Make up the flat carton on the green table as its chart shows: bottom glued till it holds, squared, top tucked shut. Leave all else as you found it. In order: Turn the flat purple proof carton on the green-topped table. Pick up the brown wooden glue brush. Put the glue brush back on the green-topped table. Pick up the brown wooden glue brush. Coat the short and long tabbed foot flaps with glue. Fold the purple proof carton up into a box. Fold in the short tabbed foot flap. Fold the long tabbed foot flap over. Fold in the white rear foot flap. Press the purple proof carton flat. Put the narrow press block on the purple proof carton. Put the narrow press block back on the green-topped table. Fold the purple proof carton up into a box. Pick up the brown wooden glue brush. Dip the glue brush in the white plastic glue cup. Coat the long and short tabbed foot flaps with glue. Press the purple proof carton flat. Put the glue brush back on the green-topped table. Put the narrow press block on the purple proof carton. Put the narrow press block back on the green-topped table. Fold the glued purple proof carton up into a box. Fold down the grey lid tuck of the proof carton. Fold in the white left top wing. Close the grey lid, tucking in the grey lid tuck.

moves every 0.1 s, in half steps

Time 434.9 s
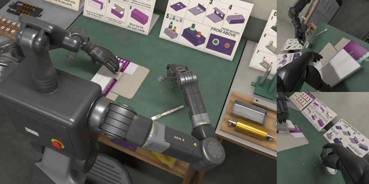C554 R548770461493598519497481598000t532578595i529610621m505540564r490538559l478537554e565734351 L468776484512597523411500546096t515512623i521394624m504394626r487393622l472396602e367740476

hold
hold
hold
hold
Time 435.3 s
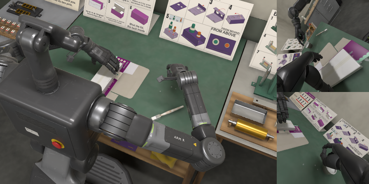C554 R548770461493598519497481598000t532578595i529610621m505540564r490538559l478537554e565734351 L468776484512597523411500546096t515512623i521394624m504394626r487393622l472396602e367740476

hold
hold
hold
hold
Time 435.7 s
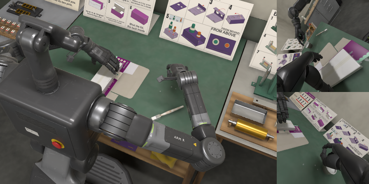C554 R548770461493598519497481598000t532578595i529610621m505540564r490538559l478537554e565734351 L468776484512597523411500546096t515512623i521394624m504394626r487393622l472396602e367740476

hold
hold
hold
hold
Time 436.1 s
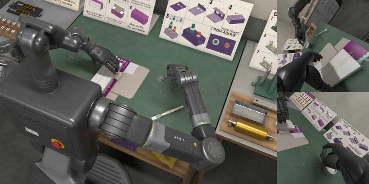C554 R548770461493598519497481598000t532578595i529610621m505540564r490538559l478537554e565734351 L468776484512597523411500546096t515512623i521394624m504394626r487393622l472396602e367740476

hold
hold
hold
hold
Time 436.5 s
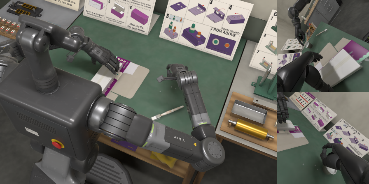C554 R548770461493598519497481598000t532578595i529610621m505540564r490538559l478537554e565734351 L468776484512597523411500546096t515512623i521394624m504394626r487393622l472396602e367740476

hold
hold
hold
hold
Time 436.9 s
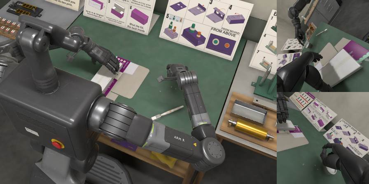C554 R548770461493598519497481598000t532578595i529610621m505540564r490538559l478537554e565734351 L468776484512597523411500546096t515512623i521394624m504394626r487393622l472396602e367740476

hold
hold
hold
hold
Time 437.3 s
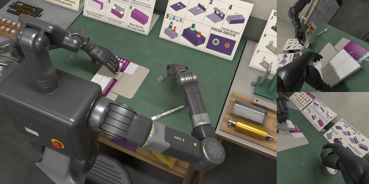C554 R548770461493598519497481598000t532578595i529610621m505540564r490538559l478537554e565734351 L468776484512597523411500546096t515512623i521394624m504394626r487393622l472396602e367740476

hold
hold
hold
hold
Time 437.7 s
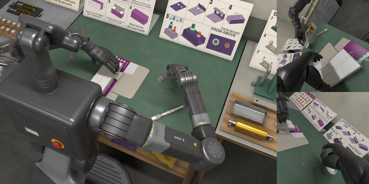C554 R548770461493598519497481598000t532578595i529610621m505540564r490538559l478537554e565734351 L468776484512597523411500546096t515512623i521394624m504394626r487393622l472396602e367740476

hold
hold
hold
hold
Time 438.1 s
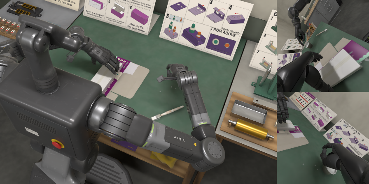C554 R548770461493598519497481598000t532578595i529610621m505540564r490538559l478537554e565734351 L468776484512597523411500546096t515512623i521394624m504394626r487393622l472396602e367740476

hold
hold
hold
hold
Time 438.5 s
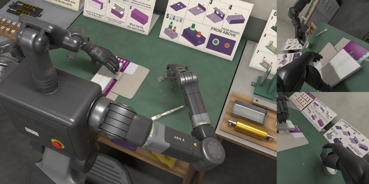C554 R548770461493598519497481598000t532578595i529610621m505540564r490538559l478537554e565734351 L468776484512597523411500546096t515512623i521394624m504394626r487393622l472396602e367740476

hold
hold
hold
hold
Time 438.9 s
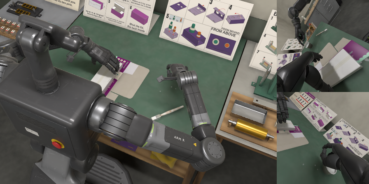C554 R548770461493598519497481598000t532578595i529610621m505540564r490538559l478537554e565734351 L468776484512597523411500546096t515512623i521394624m504394626r487393622l472396602e367740476

hold
hold
hold
hold
